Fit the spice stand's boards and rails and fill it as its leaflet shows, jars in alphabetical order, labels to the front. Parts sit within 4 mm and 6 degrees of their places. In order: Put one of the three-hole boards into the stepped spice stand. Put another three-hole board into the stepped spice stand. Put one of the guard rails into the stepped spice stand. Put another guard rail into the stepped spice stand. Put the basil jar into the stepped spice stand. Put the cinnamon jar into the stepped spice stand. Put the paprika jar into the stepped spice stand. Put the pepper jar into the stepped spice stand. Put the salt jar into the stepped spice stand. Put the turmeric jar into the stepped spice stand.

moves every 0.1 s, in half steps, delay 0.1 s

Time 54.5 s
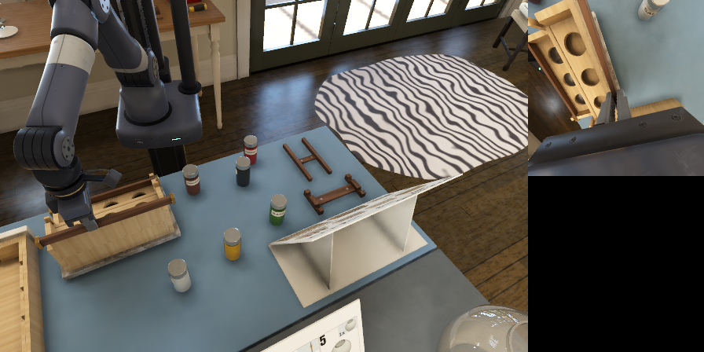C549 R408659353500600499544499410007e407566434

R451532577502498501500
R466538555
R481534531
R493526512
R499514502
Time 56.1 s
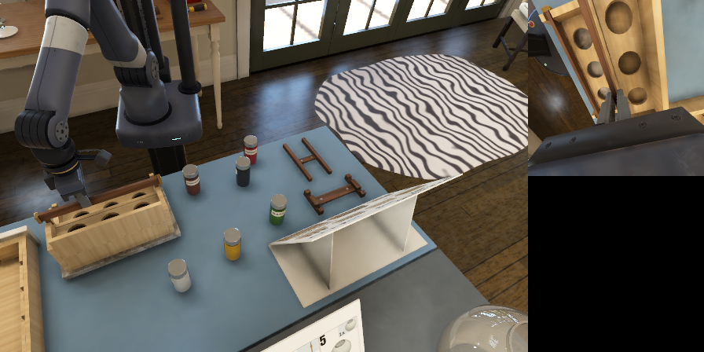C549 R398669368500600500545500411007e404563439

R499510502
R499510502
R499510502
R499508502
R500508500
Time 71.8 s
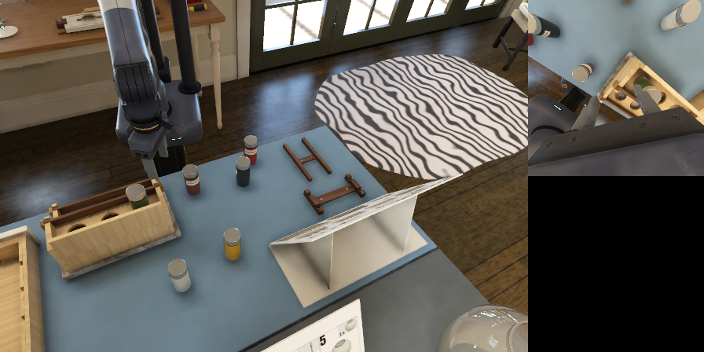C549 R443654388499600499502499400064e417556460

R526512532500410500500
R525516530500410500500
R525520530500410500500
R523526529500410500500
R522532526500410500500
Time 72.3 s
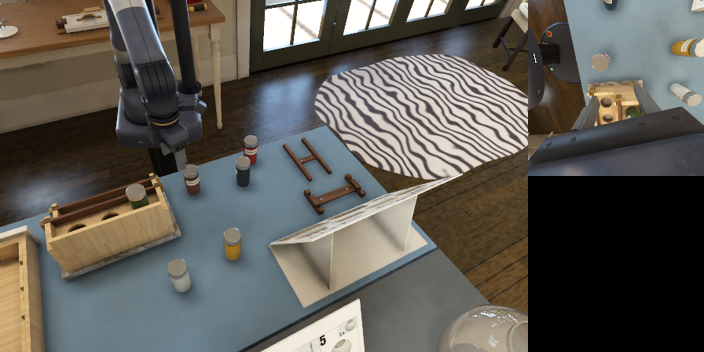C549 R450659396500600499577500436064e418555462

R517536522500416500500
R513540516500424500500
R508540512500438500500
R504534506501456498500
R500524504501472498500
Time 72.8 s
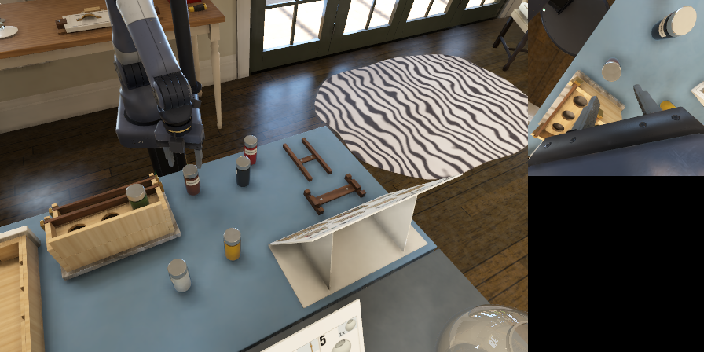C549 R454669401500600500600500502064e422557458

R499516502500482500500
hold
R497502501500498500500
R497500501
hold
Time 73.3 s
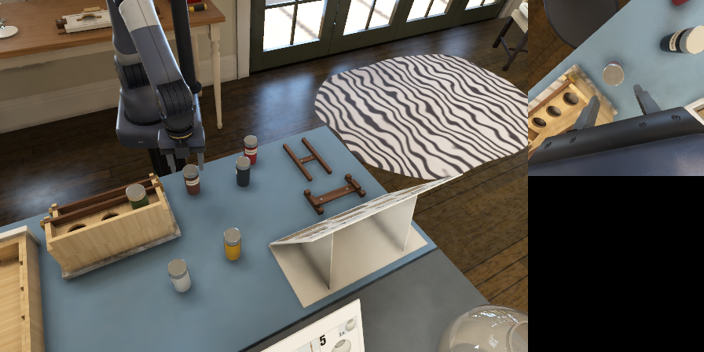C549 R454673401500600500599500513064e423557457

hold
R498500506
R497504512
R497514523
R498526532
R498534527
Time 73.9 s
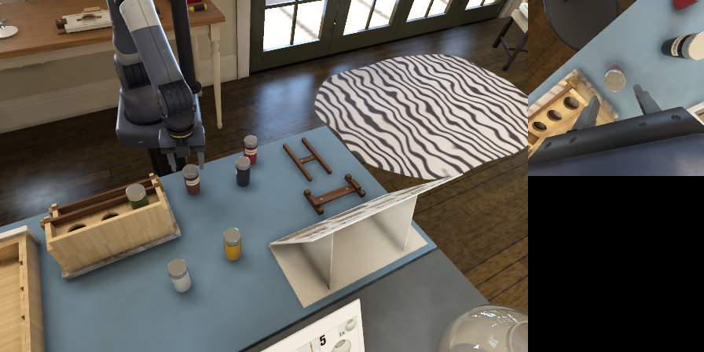C549 R454676406500600500599500513064e423557458

R498538514
R498532504
R497522501
R497512501
hold
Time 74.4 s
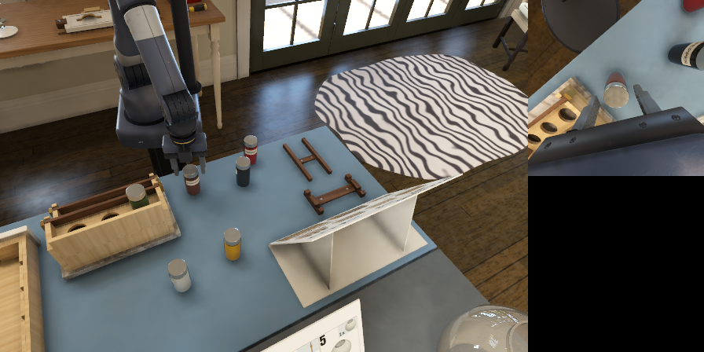C549 R454683408500600500599500513064e426559454

hold
R498498499498500499460
R498498499498500499460
R499500502500500500460
R499500502500500500460
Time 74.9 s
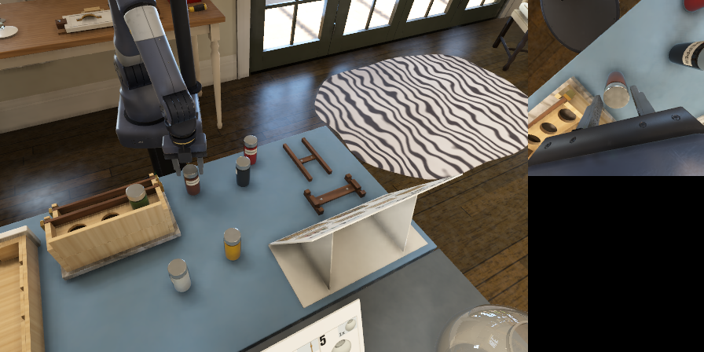C549 R454684408500600500599500513043e426559454

R498500499500500500460
R498500499500500500490
R498500499500500500490
R498500499500500500490
hold
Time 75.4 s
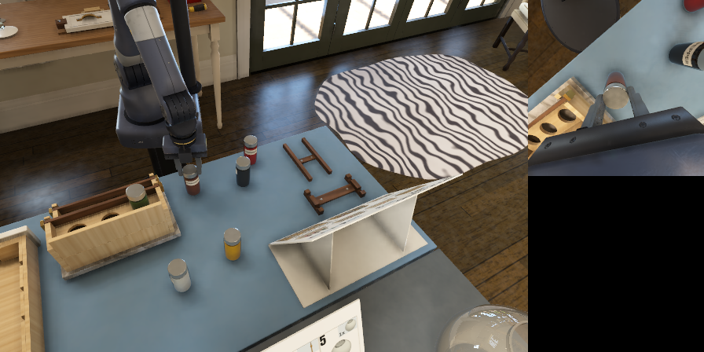C549 R454684407500600500599500513042e426559454

hold
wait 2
R499486502
R497468501498504499500
R496438498500522500500
R492412494500542500500
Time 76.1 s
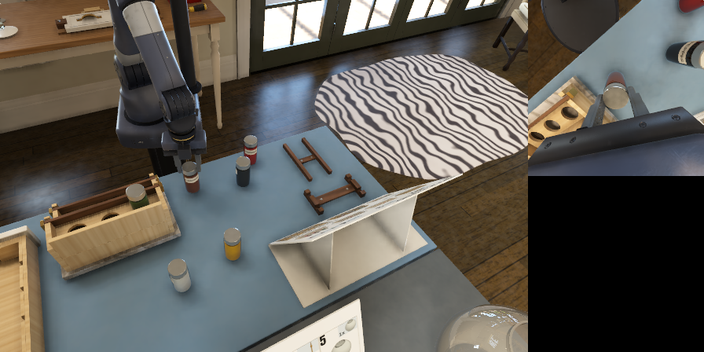C549 R454674407500600500600500501042e423557458

R484394487501562498500
R477388478503578499500
R468394467502586501500
R460404460502590501500
R456416454500592500500
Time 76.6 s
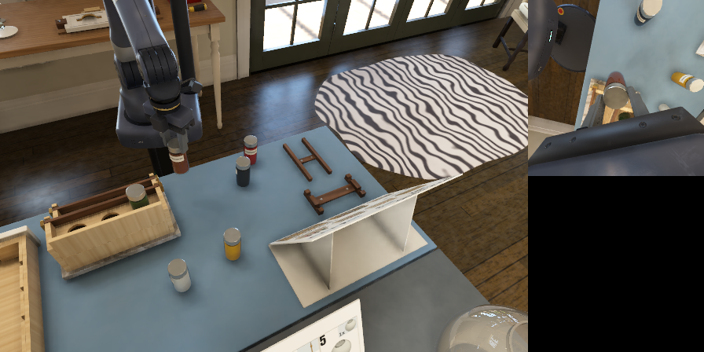C549 R447648400500600501578500437042e414553470

R453428451500590500500
R450438447500590500500
R447446446500590500500
R442450442500592500500
R441458439500590500500
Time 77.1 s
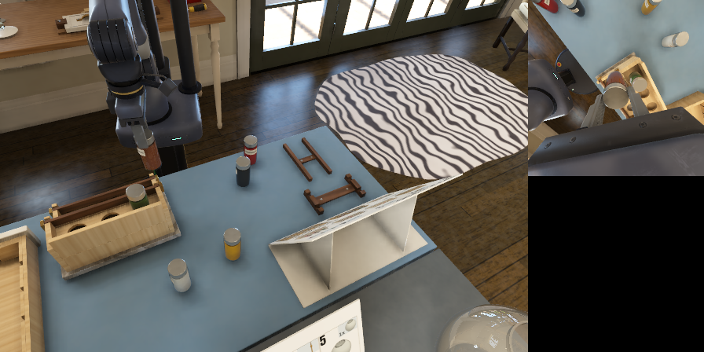C549 R433631386501600500502500400042e412554466

R439468434500592500500
R437482433500590500500
R435510432500590500500
R440542436500590500500
R454576453500586500500
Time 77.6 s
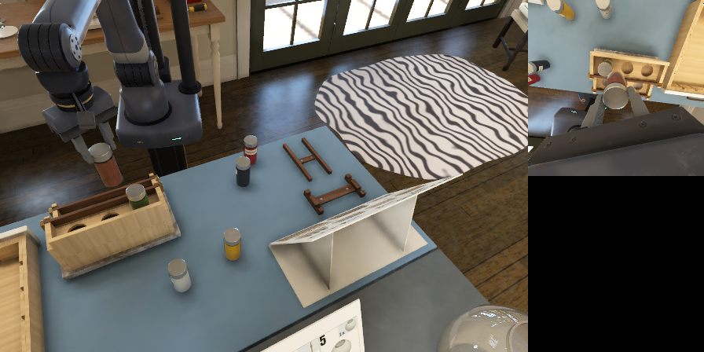C549 R415631367501600500424500434042e410558451

R469596470500580500500
R483592484500562500500
R492578493498544499500
R498550499498528499500
R499530502500516500500
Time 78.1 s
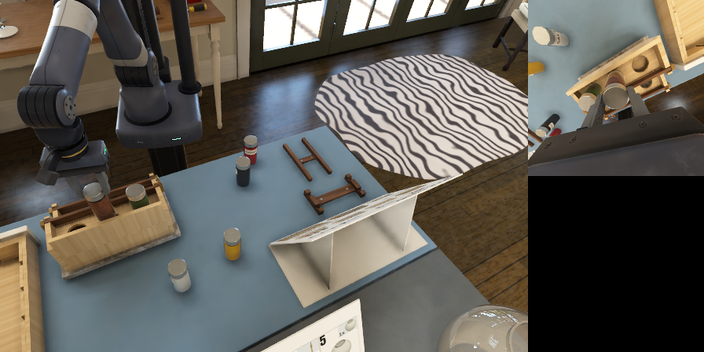C549 R411654362501600499401500483042e409562442

R498512504
hold
hold
hold
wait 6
R500502504
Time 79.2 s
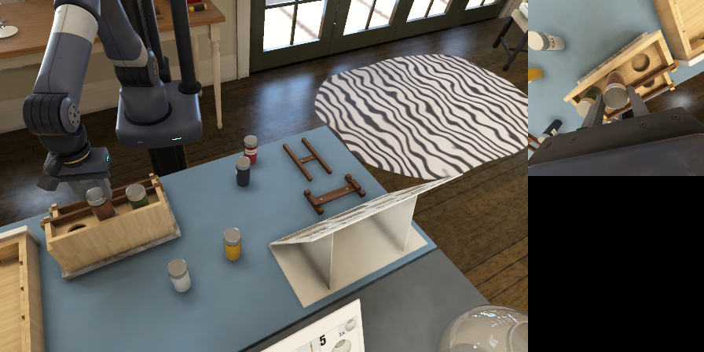C549 R411655363500600500401500484042e409562441

R501504507500498500500
R501506509500496500500
R500508506
R499508502
R499510502
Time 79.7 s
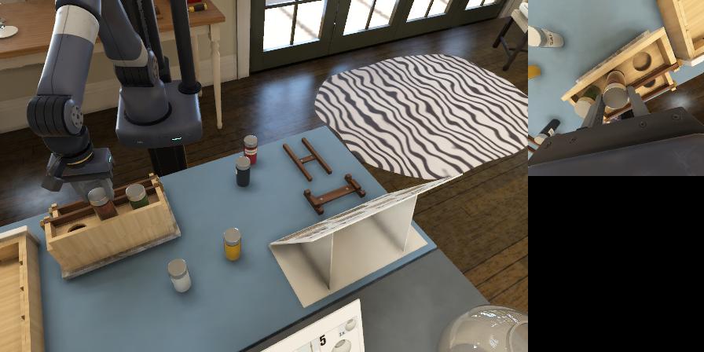C549 R411658364500600500402500482042e409562441

R499510502
R499508502
R499508502
R499508502
R499510502
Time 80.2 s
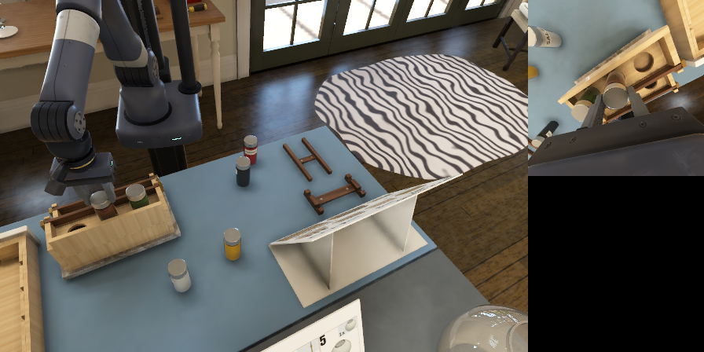C549 R411661364500600500402500482042e409563440

R499510502
R499510502
R499508502
R499508502
R499506502
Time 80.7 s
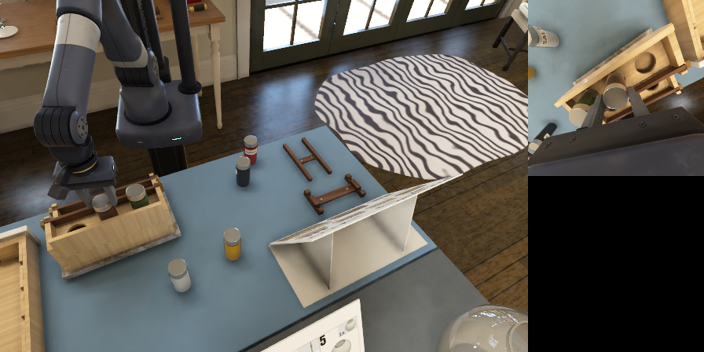C549 R411663364500600500402500482042e409563439

R499498502
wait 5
R497498501500500500511
hold
R500500500
hold
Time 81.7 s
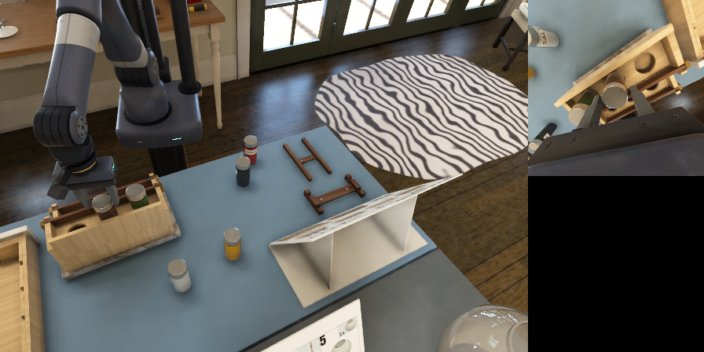C549 R411663364500600500402500482053e409564439

R499496502
R499484502
R502468505500498500511
R510446513500488500500
R525436528500478500500
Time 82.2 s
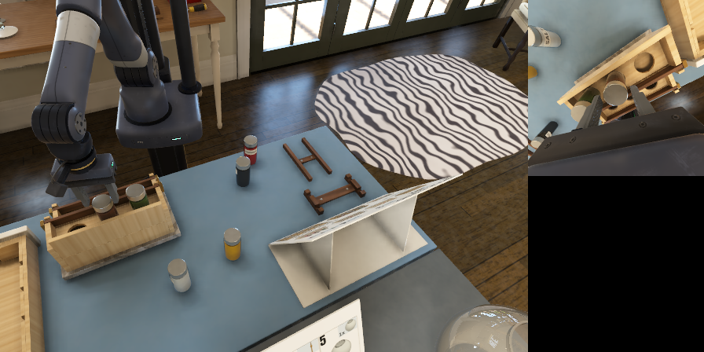C549 R412658364500600500402500480059e409562442

R554452552500464500500
R576476572500452500500
R585500582500442500500
R585516582500438500500
R584524580500432500500
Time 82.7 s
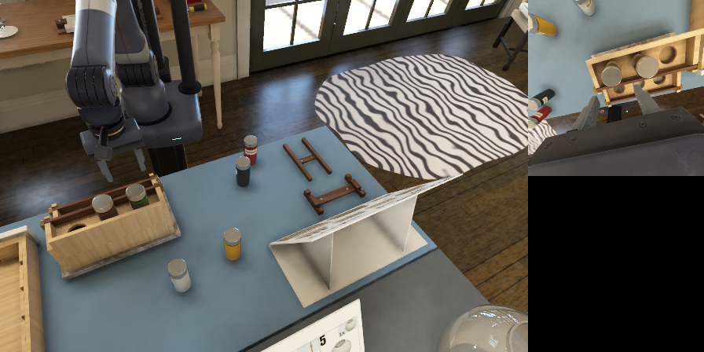C549 R432651383500600500423500436064e414556458

R584528580501428498500
R584530580501426498500
R584530580500424500500
R586530581500424500500
R586530581501424498500
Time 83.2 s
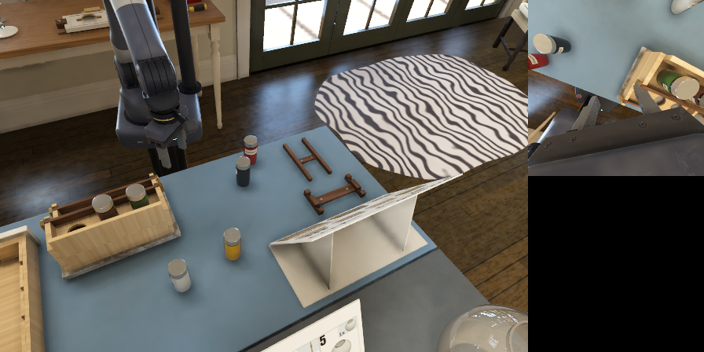C549 R454659402499600499476499403064e418555466

R584530580501428498500
R582532579500432500500
R583532577500436500500
R583530577503442499500
R573526569503452499500
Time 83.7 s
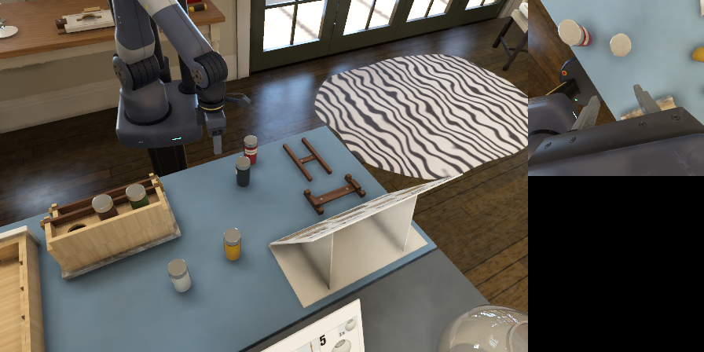C549 R479668426499600499545500411064e427556467

R561522557501464498500
R547516543501476498500
R532512528501486498500
R518508518501492498500
R509504510
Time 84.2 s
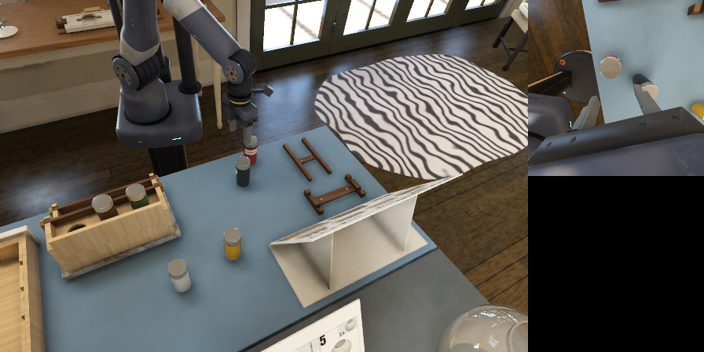C549 R491672436499600499563500422064e435558468

R503500503
hold
hold
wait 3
R496500498
hold
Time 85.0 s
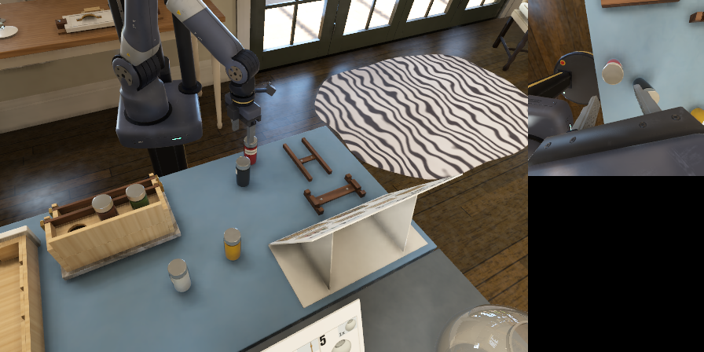C549 R492673437500600500563500423064e435558468

hold
R505500504
R513504510
R524518516
R528528520
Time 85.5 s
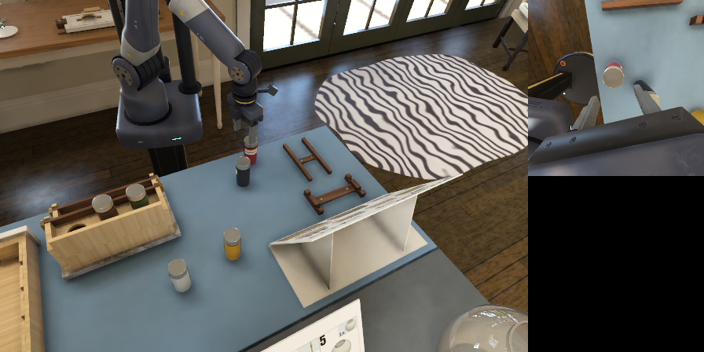C549 R496676440500600500563500423064e438559468

R520536515
R507538505
R499530502
R499518502
hold
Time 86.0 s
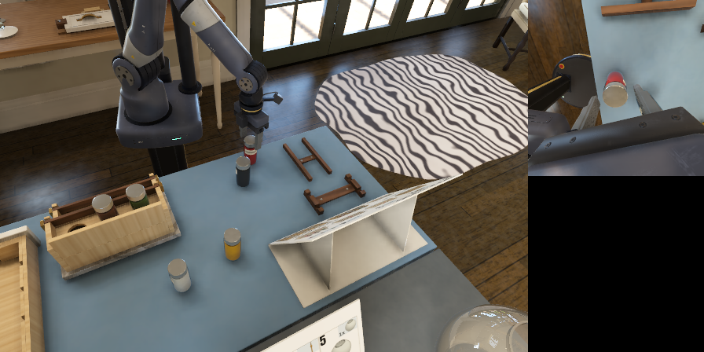C549 R498683441500600500563500423064e445562466

R498502499
R498498499501500498460
R498498499500500500460
R498500499500500500460
R497500501500500500460
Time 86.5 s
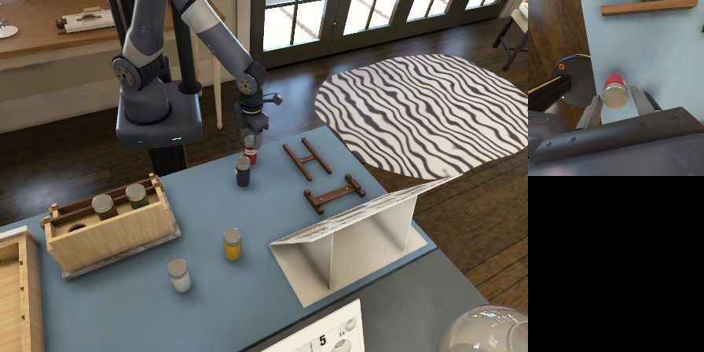C549 R498684441500600500563500423045e445562466

R497498501500500500460
R498498499500500500490
R498498499500500500490
R498498499500500500490
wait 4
R497486501
R497468501500502500500
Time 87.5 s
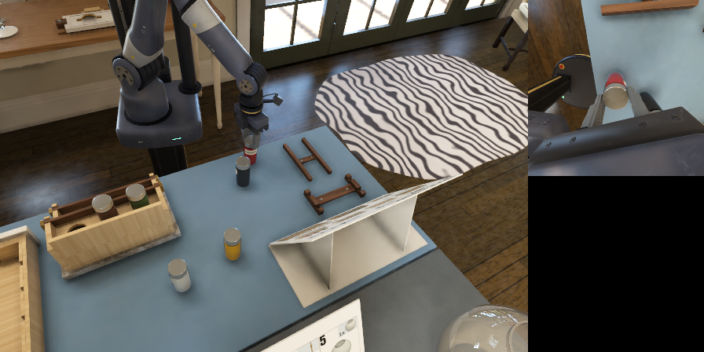C549 R498683441500600500563500423042e445562466

R494442498500510500500
R490418492501520498500
R475402481500530500500
R461396469500538500500
R443404455500544500500
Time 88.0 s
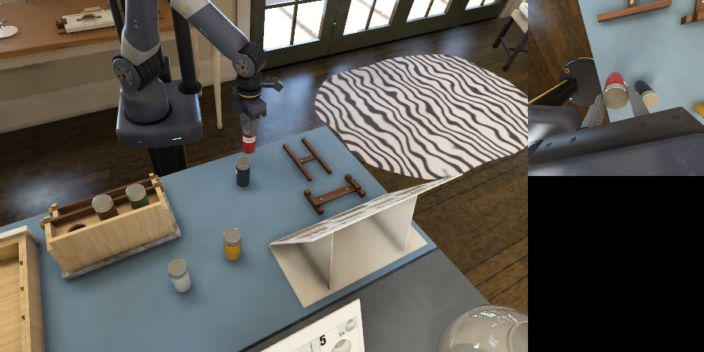C549 R493660437500600500544500410042e429556471

R428422443500548500500
R418438432500554500500
R412452425499558502500
R409458422499560502500
R408460423500562500500
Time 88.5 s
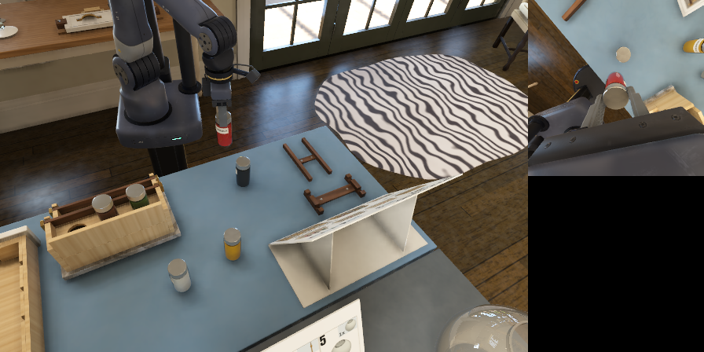C549 R474645421500600500500500400042e415553475

R410462424500564500500
R408462423499566502500
R410462424499566502500
R410460424499568502500
R409460422500568500500
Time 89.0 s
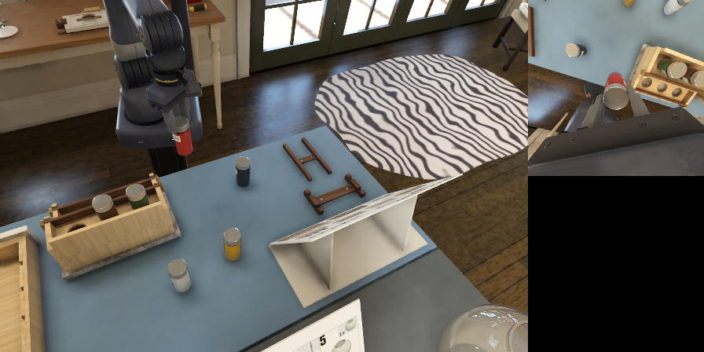C549 R449634400501600500441500419042e412553473

R409462422500568500500
R407462421499568502500
R408464423499566502500
R409468422500564500500
R407476421500564500500
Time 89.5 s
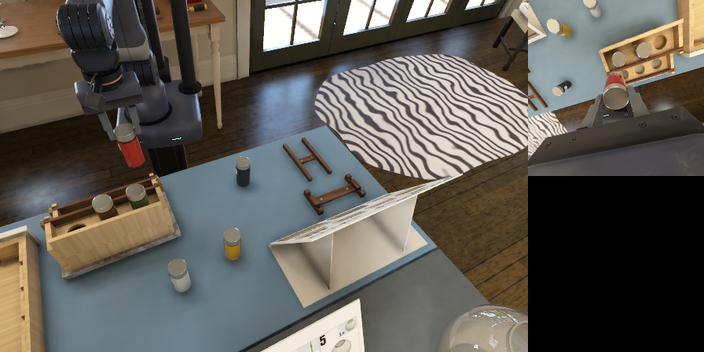C549 R424623379501600500404501470042e410555461

R407494421499560502500
R408516423499556502500
R419548430500554500500
R429576441500552500500
R450594458499546502500
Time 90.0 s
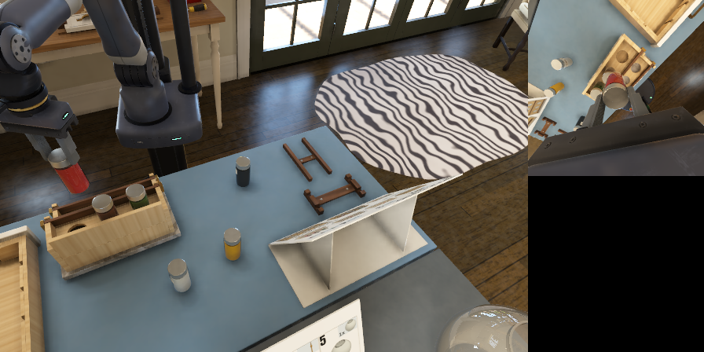C549 R400629359501600501403501525042e405562442

R469600474497538501500
R486594488498530499500
R493574495500520500500
R498550499500512500500
R499530502500508500500
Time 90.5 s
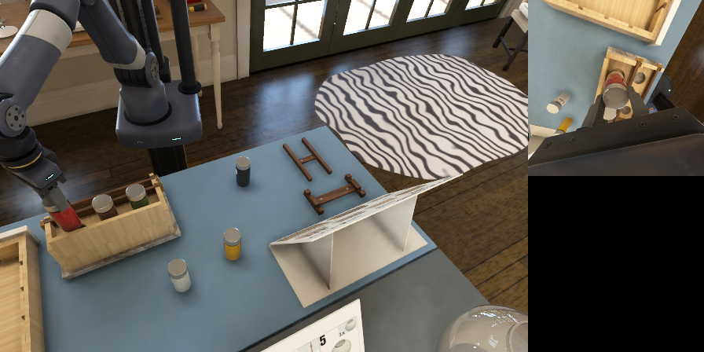C549 R393652354500600500415500552042e402567434

R499512502
hold
R499498502
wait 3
R501498503
R502498505
